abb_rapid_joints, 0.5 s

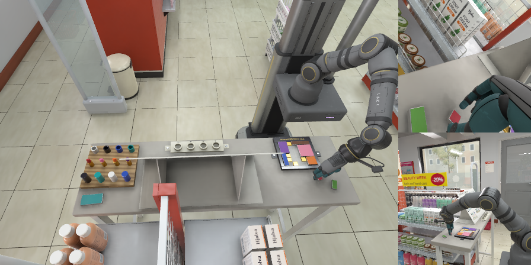R joints -34 35 -46 92 -14 50 80, 535 -102 880, 0 0 -100, 25 -97 0, 15, tips 13 20 104, 13 59 105, 6 37 62. Torso joints 456. Base. Camera 879 -552 1631, -59 2 -81, 3 100 1
MoveAbsJ [-34.4,35.4,-46.0,92.4,-13.7,50.1,80.3], vmax, fine, tool0;
g_MoveTo 15.4;
Set_thumb [12.6,19.8,104.4];
Set_index [12.9,58.8,105.2];
Set_middle [5.6,36.7,62.1];
Set_torso [455.6];
Set_base [0.0,0.0,0.0];

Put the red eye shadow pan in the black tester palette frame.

MoveAbsJ [-34.3,35.8,-45.8,93.2,-13.8,48.7,80.4], vmax, fine, tool0;
g_MoveTo 15.8;
Set_thumb [12.6,19.1,104.7];
Set_index [12.4,58.7,105.3];
Set_middle [5.6,36.7,62.2];
Set_base [0.0,0.1,0.0];
